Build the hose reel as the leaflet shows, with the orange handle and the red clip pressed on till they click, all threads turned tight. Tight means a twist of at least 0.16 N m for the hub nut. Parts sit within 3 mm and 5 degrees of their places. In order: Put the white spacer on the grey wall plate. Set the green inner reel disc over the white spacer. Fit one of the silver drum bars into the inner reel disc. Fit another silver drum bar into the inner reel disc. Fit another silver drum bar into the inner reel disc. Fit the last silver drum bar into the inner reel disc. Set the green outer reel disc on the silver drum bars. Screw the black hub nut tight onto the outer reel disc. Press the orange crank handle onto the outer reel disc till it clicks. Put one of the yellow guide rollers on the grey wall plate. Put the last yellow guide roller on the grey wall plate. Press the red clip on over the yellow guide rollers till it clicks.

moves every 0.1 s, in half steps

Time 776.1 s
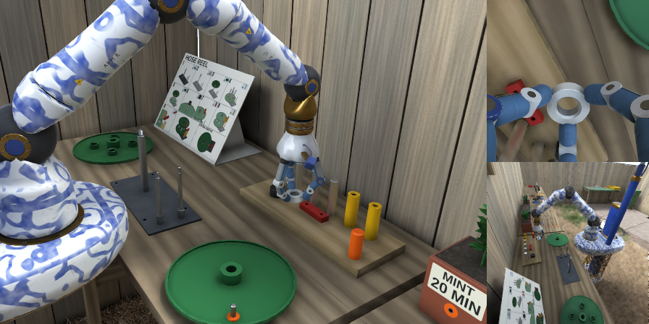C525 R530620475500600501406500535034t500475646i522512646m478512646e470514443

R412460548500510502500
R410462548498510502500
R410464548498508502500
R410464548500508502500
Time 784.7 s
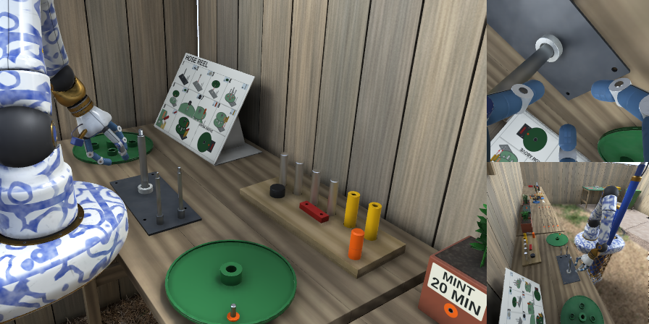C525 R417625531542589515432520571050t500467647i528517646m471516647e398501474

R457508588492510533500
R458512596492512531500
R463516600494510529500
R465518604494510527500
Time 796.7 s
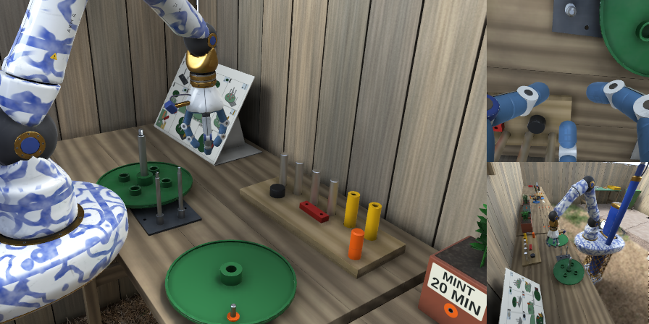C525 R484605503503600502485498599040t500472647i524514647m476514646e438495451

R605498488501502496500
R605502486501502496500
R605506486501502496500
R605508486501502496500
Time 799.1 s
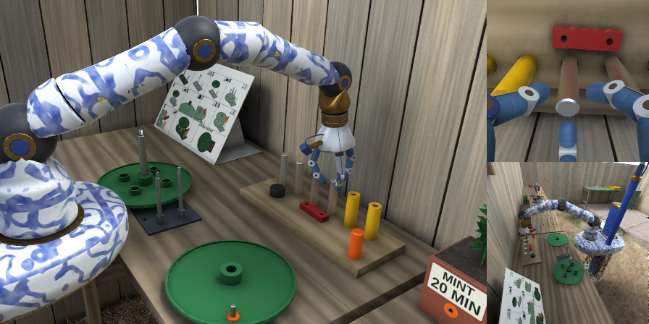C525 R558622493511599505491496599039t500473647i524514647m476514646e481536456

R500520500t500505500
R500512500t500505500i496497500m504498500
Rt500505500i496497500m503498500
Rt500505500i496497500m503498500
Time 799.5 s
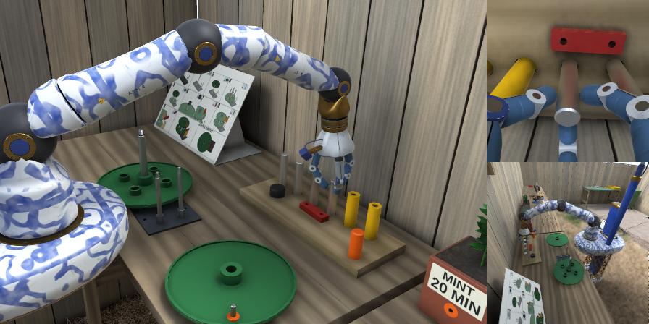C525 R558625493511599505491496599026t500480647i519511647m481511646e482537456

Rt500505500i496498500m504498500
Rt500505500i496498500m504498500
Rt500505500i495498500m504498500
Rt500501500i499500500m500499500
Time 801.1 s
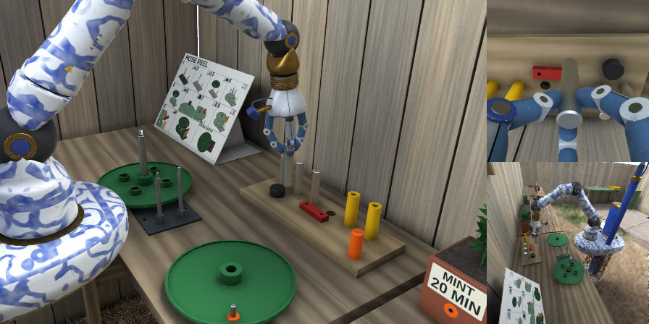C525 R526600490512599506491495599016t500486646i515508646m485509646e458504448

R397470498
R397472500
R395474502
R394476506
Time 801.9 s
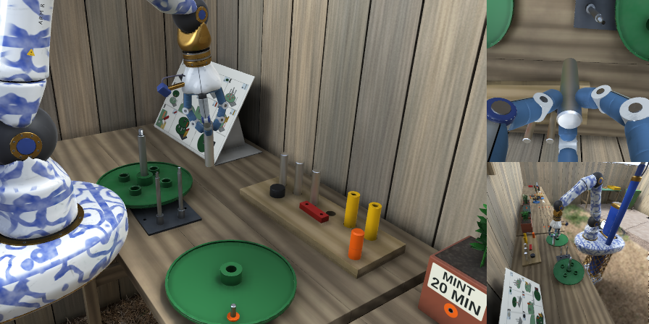C525 R480589493511599505491496599016t500486646i515508646m485509646e424488439

R397486526
R397488530
R398492536
R401496542
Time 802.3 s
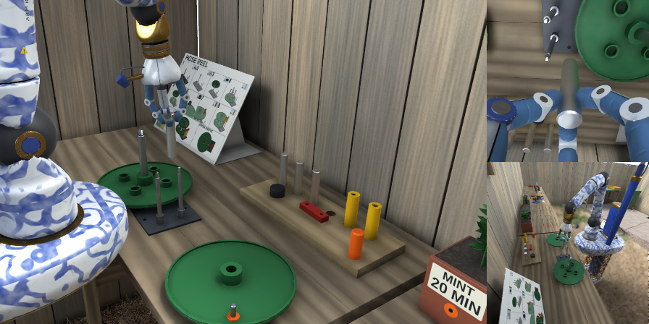C525 R457587500511599505491496599016t500486646i515508646m485509646e414486435

R403502547
R406506555
R409514561501498504500
R416522564
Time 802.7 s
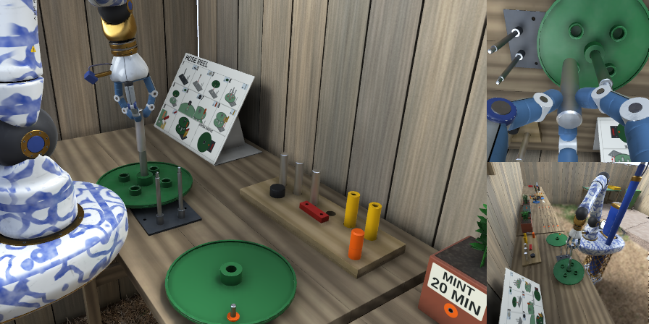C525 R436590512510599505490496599016t500486646i515508646m485509646e414487438

R424534567
R430548566500500502500
R445564558
R462574547
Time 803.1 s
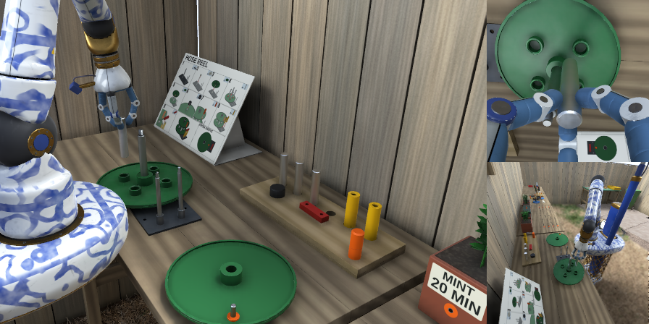C525 R423602525510599504491497600016t500486646i515508646m485509646e420491454

R478570529
R490558513
R498532502
R500510500
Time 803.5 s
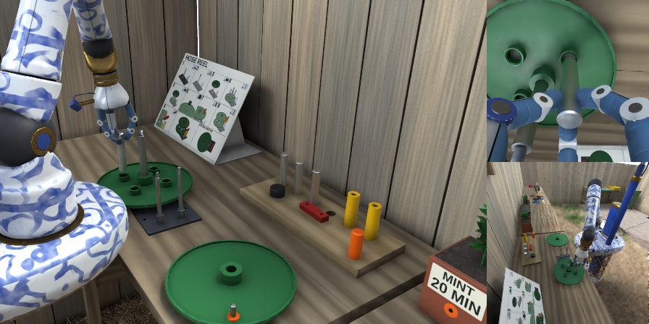C525 R421612528509599504491497600016t500486646i515508646m485509646e423496464

hold
hold
R502512500
R502522498
R502524500
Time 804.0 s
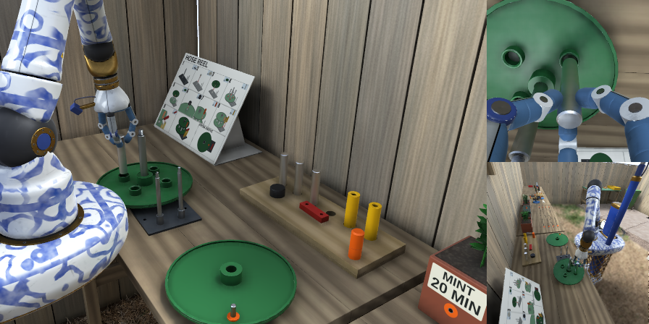C525 R421615528509599505491496599016t500486646i515508646m485509646e424496466

R502522500
R500522498
R498518498
R500508500
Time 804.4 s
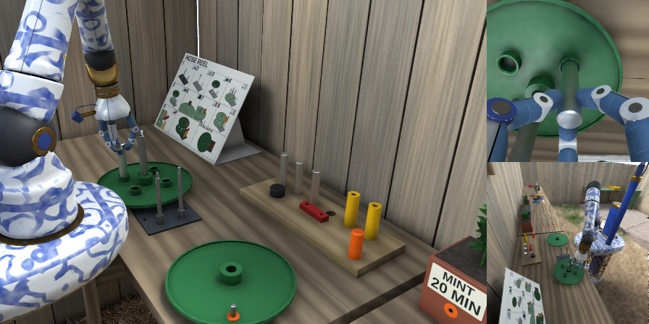C525 R421619527509599505491496599016t500486646i515508646m485509646e424498469

hold
Rm517491490
hold
Rt500510494i486493492m513493493
Rt500504498i495497498m505498498
Rt500499500i501500500m499500500
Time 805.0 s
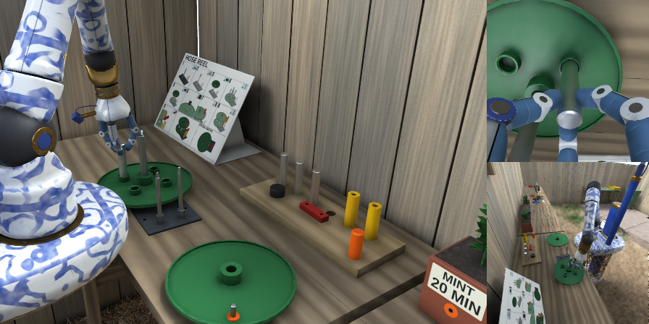C525 R421620528509599505491496599017t500486646i515508646m485509646e424498469

Rt500499500i501501500m499500500
Rt500498500i501501500m499501500
Rt500498500i501501500m498501500
Rt500493500i505503500m495503500
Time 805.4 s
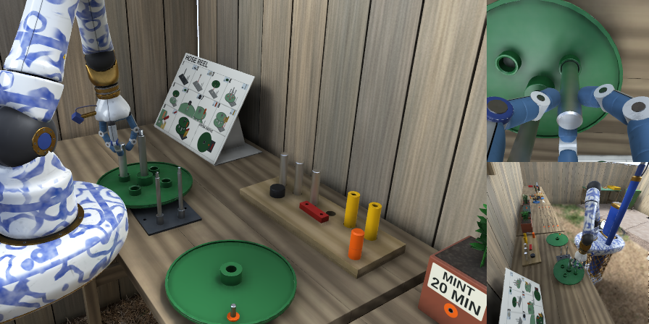C525 R421620528509599505491496599022t500483646i517510647m483510646e424498469

Rt500490500i507504500m493504500
Ri505503500
Ri503502500m497501500
hold
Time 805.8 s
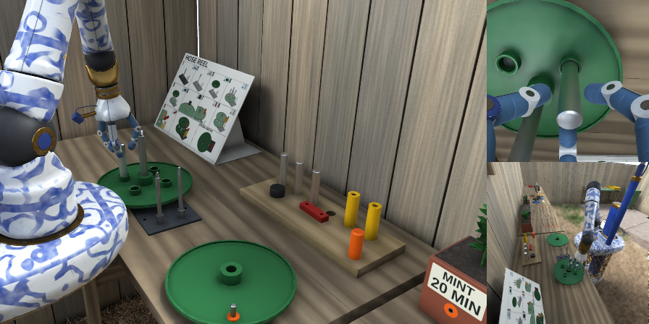C525 R421620528509599505491496599037t500473646i523513646m477513646e424498469

hold
R500480500
R502458500
R510436499
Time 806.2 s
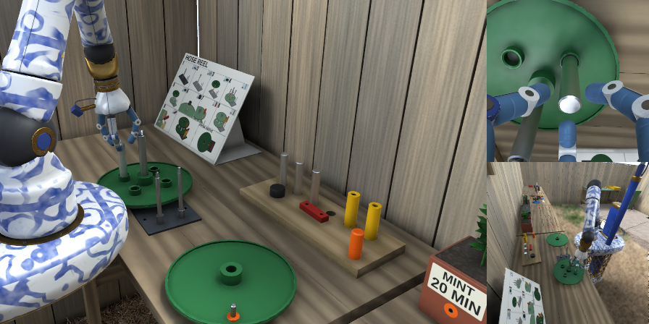C525 R421613528509599505490496599038t500473646i523513646m476513646e424496466

R522424497498498500500t500498500i501501500m499501500
R545422492498496502500
R569430487498496502500
R587448484498494500500
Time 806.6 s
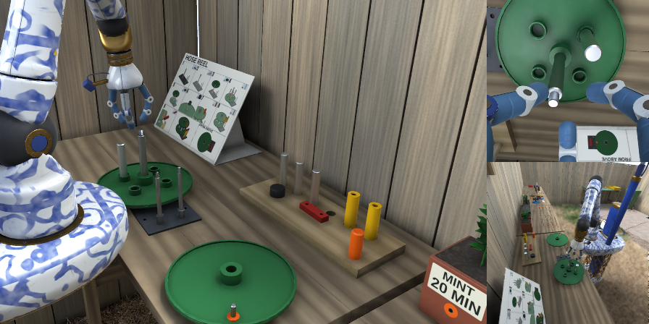C525 R431599526508600505488496599040t500471646i524514647m476514646e423492454

R599466485498494500500
R605480484498494500500
R605488482498494500500
R605496482498492498500
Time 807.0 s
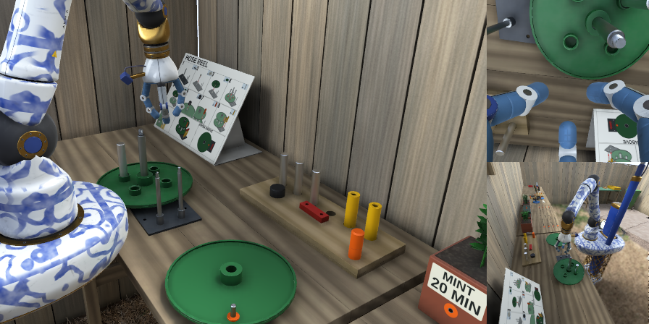C525 R456593522507600504482497598041t500471646i524514647m476514646e429492451

R605502482498492498500
R605506482498494500500
R605510482498494500500
R603512482498494500500
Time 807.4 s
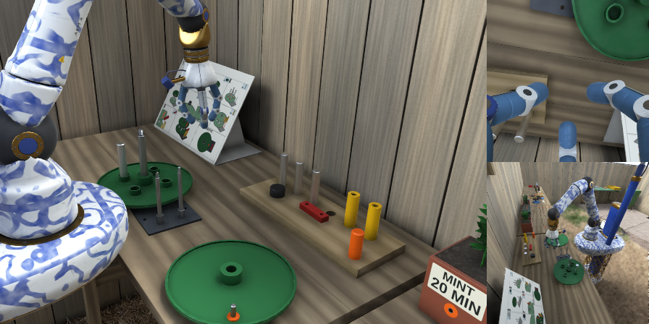C525 R477594518506600503478498597041t500471646i524514647m476514646e439495452

R603514482498494500500
R605518482500492498500
R603520482500492498500
R601522482500494500500
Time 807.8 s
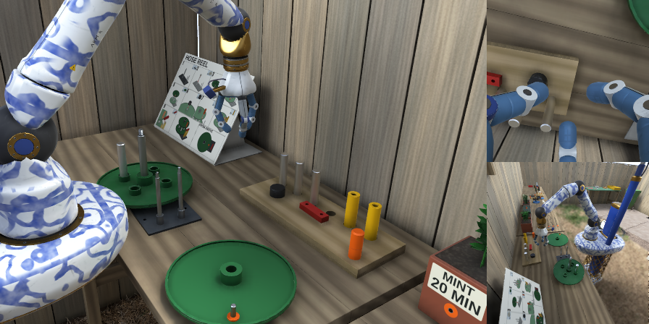C525 R503599514505600502471499596041t500471646i524514647m476514646e451502453

R603524482500494500500
R603526482500494500500
R601528482500494500500
R599530485500492498500
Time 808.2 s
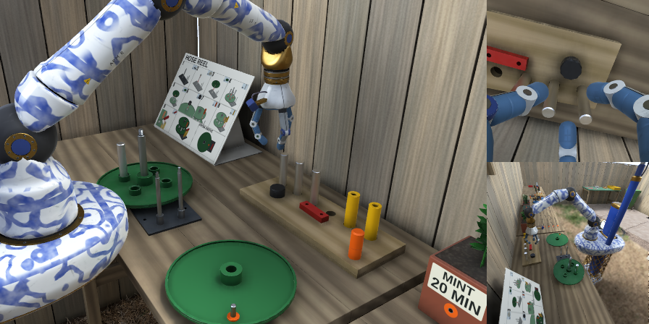C525 R526605509503600502467499594041t500471646i524514647m476514646e466514455

R599532485498492498500
R595534485498494498500
R585536489500496500500
R563532491502496500500
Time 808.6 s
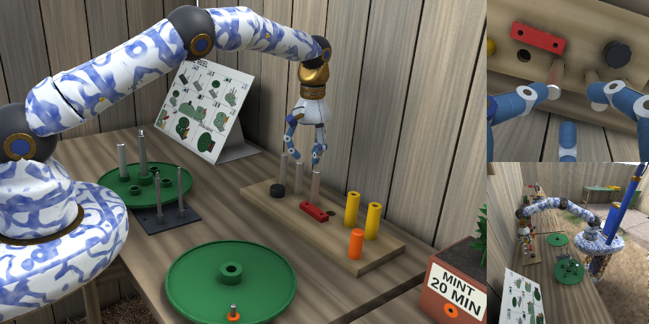C525 R545613506502600501462499593041t500471646i524514647m476514646e478532458

R542526494
R520512497
R506504501500500498500
hold
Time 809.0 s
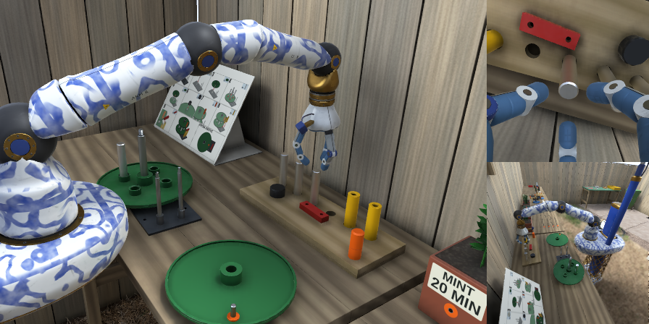C525 R549615505503600502461499592041t500471646i524514647m476514646e481539459

R498500500
hold
hold
R500512500
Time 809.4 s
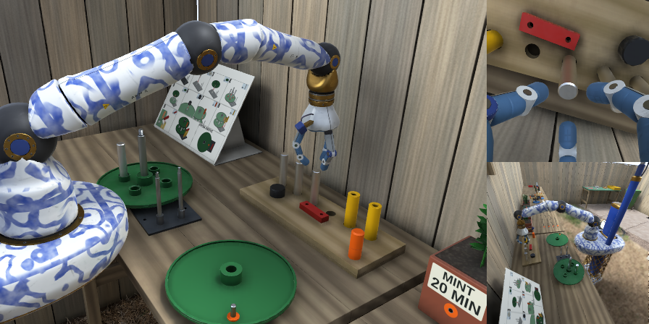C525 R549616505503600502461499592041t500471646i524514647m476514646e481538459

R500524498502500500500
R500532498
R500532498t500502500i498498500m501499500
R500528500t500504500i496497500m503498500
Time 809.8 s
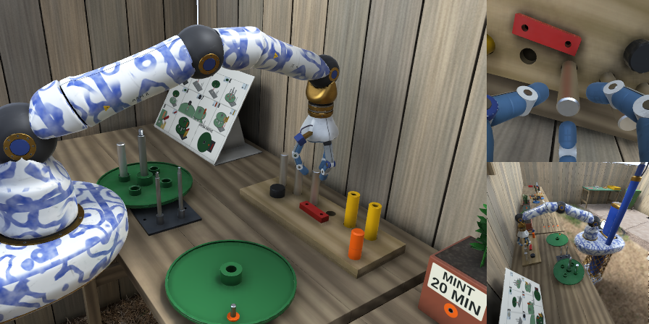C525 R549623505503600503461499592039t500472646i523513647m476514646e482540458

R500520500
R500510500t500504500i496498500m503498500
Rt500504500i496498500m503498500
Rt500504500i496498500m503498500
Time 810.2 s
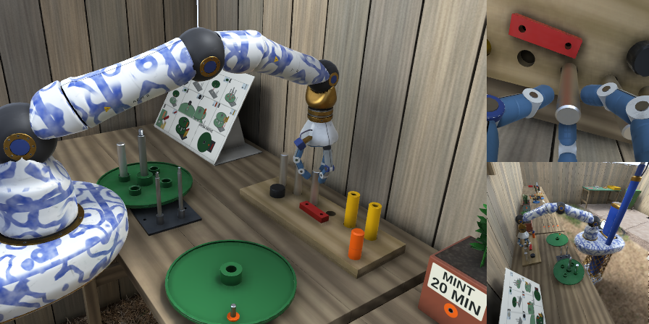C525 R549625505503600503461499592029t500478646i519511647m480511646e482541459

Rt500504500i496498500m503498500
Rt500504500i496498500m504498500
Rt500504500i496497500
Rt500504501i496497500m504498501
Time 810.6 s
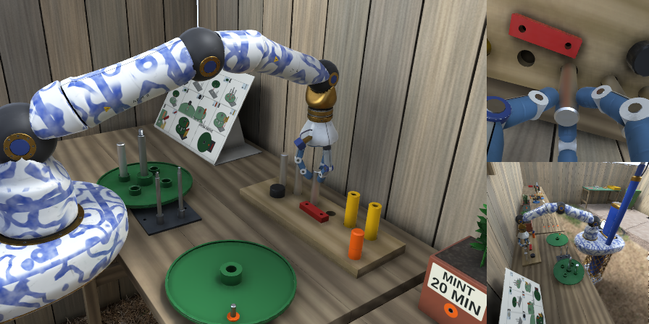C525 R549625505503600503461499592021t500482646i515509647m483509646e482541459

Rt500504501i498499500
R498498500t500503498i495497497m504498498
R498482500t500508495i488493493m511494493
R496464501t500512493i483490489m516491490
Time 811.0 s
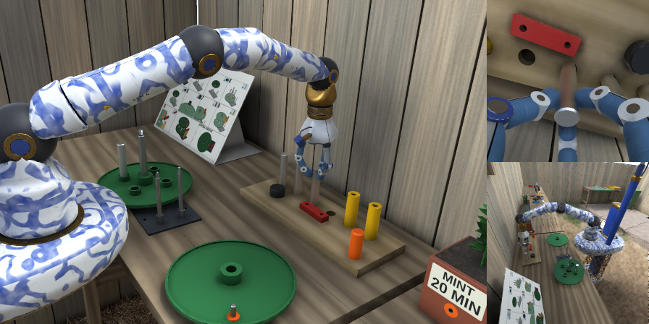C525 R549622505503600503461499592017t500484646i513508646m485508646e482540459

R478454501t500509495i487492492m512493493
R452450502i487493493
R424456504t500510495i486492492m513493493
R404468507t500511495i484491491m515493492
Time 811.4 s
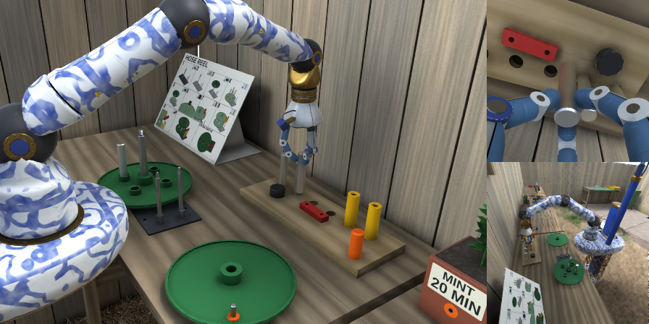C525 R536613506504600503462499592017t500484646i513507646m485508646e476526456

R394478510t500513494i483490490m517492491
R393482512i482490489m517491490
R391486515
R391488517500498502500
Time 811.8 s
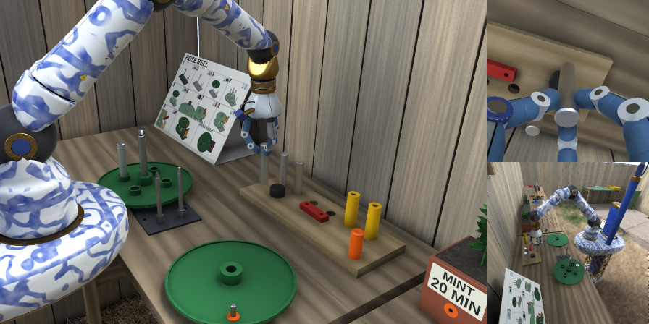C525 R512609509504600503461499592016t500484646i513507646m485508646e463510454

R394490520
R394492524
R395494528
R397496532
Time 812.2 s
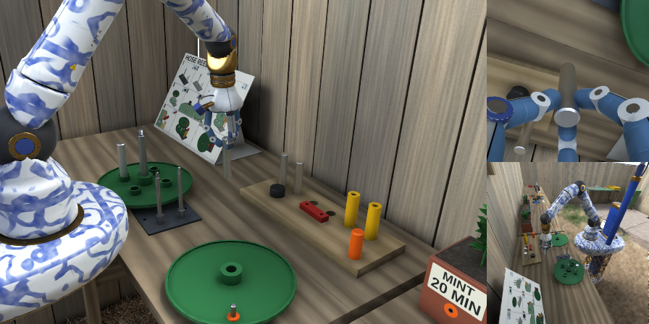C525 R489608515504600503461499592016t500484646i513507646m485508646e451502454

R400496534
R400498538t500511495i485492492m515493492
R401500542t500509496i487493493m513494493
R401500546
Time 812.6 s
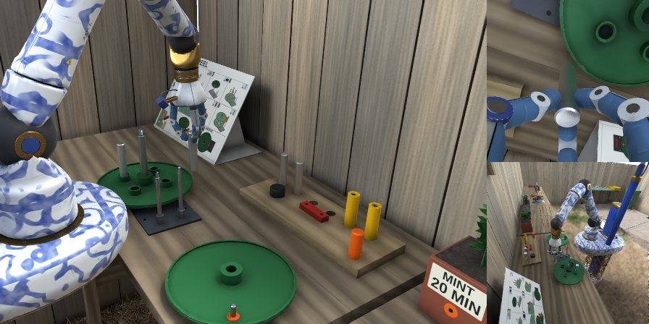C525 R466607523504600502461499592017t500484646i513507646m485508646e442499458

R405502547m512494494
R408506551500500502500
R412508552
R422510551
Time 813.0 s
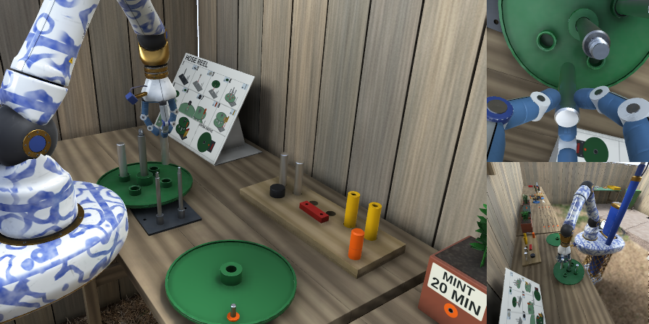C525 R448609533503600502461499592017t500484646i513507646m485508646e436500465

R443514538
R463516527
R483510512
R494502503
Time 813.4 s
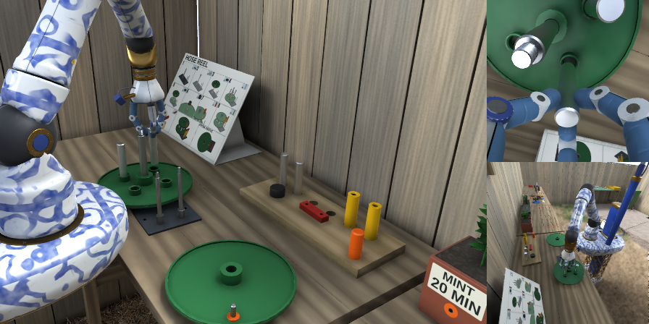C525 R439612540503600502461499592017t500484646i513507646m485508646e434502471

hold
hold
R502512502500500502500
R502524502501502504500
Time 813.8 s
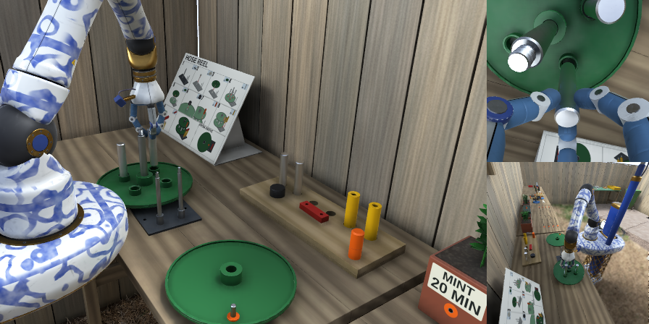C525 R439613540502600502461499592017t500484646i513507646m485508646e434503472

R502526502
R500524500
R498522500
R500518500
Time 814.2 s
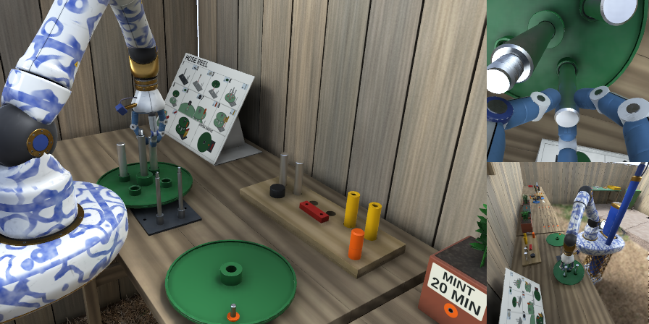C525 R439619540501600502462498592017t500484646i513507646m485508646e436505474

R500510500
hold
Rt500510495i486492492m514493492
Rt500512494i484491491m516492491
Rt500509496i487493493m513493493
Rt500503499i495497498m504498498
R500500500t500499500i501500500m499500500
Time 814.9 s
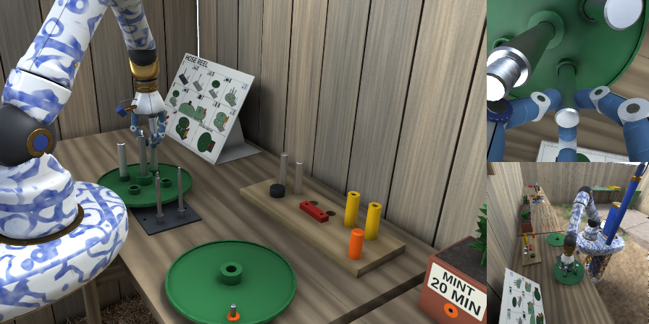C525 R439619540501600502462498592018t500484646i514508646m484509646e436506475

Rt500498500i501501500m499501500
Rt500498500i502501500m499501500
Rt500498500i502501500m498501500
Rt500494500i506504500m495503500
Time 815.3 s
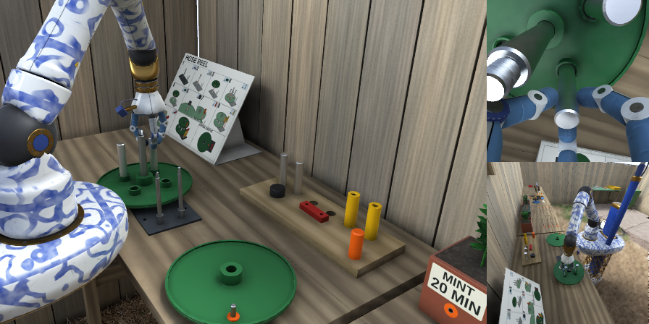C525 R439620540501600502462498592022t500481646i516509646m482510646e436506475

Rt500492500i508504500m494504500
Ri506504500
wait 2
Rt500500501
Rt500500501
hold
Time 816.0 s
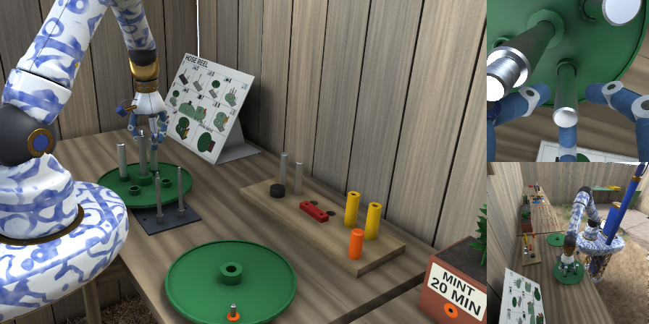C525 R439620540501600502462498592038t500473647i523513647m477514646e436506475

hold
R500480500
R504460499
R526450495498502500500
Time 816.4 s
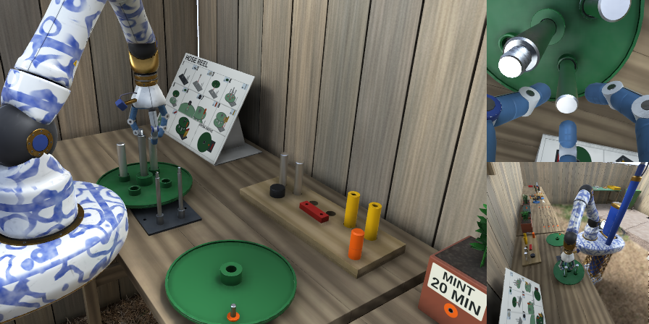C525 R440614540501600502462498592038t500473647i523514647m477514646e435504473

R552450493498506500500t500498500i502501500m499501501
R578462492500512500500
R598476491500514500500
R606488490500514500500
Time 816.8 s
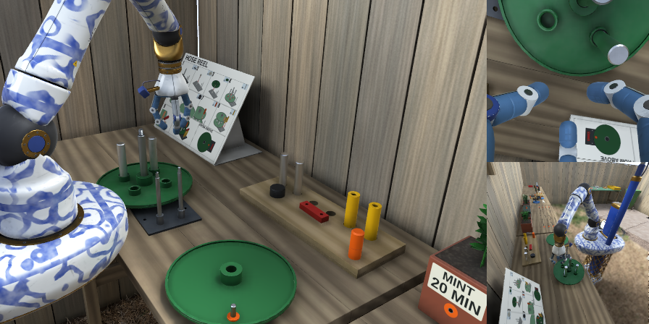C525 R459606538501600502470498595041t500471647i525514647m475514647e440503468

R607494488500514500500
R605498488500514498500
R606502490500514498500
R606504490502514498500
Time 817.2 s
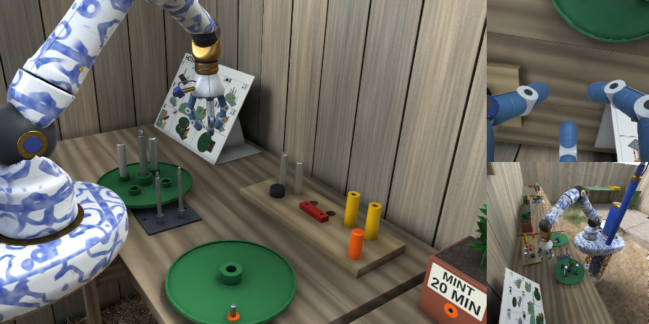C525 R479606536501600502479499598041t500471647i525515647m475514647e449508468

R605506488502514498500
R605508488500514498500
R606510490500514498500
R606512490502514498500
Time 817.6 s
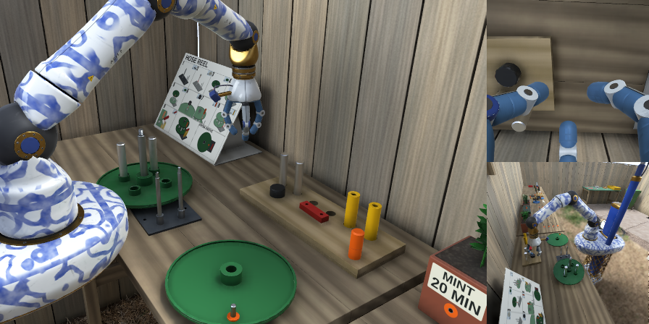C525 R506608533502600502491498600041t500471647i525515647m475514647e459516469

R603514488502514498500
R597518489502514498500
R589522490502514498500
R566522493502510500500
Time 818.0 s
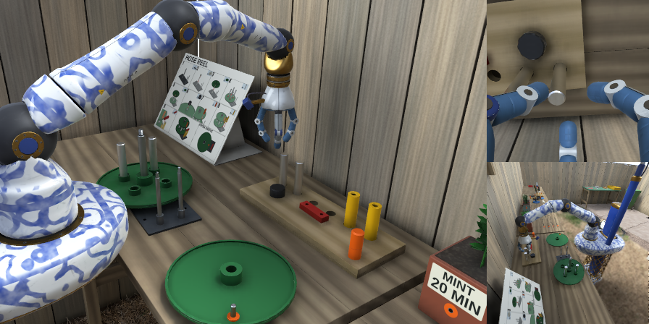C525 R527613530502600502502498600041t500471647i525515647m475514647e469530471

R542520496500506500500
R520512499500502498500
hold
hold
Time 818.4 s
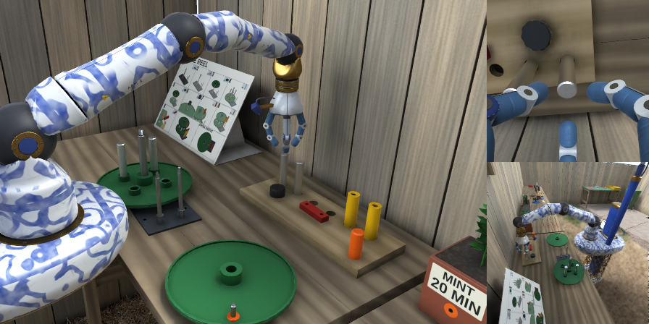C525 R531615530502600502503498600041t500471647i525515647m475514647e472537473

hold
R500514500502500500500
R502528498
R500534498502502500500
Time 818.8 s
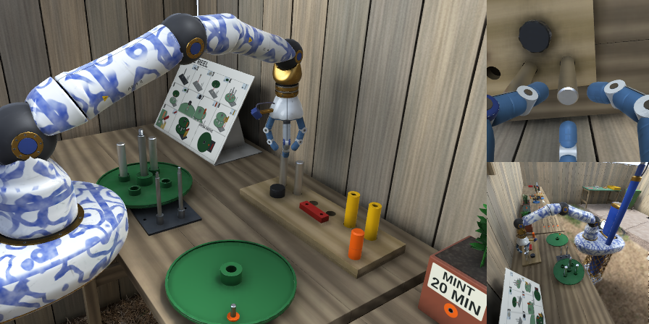C525 R531618530503600503503497600041t500471647i525515647m475514647e472537472

R500536500t500504500i498498500m503498500
R500530500t500506500i496497500m505497500
R500522500m505497500
Rt500506500i496498500m505497500
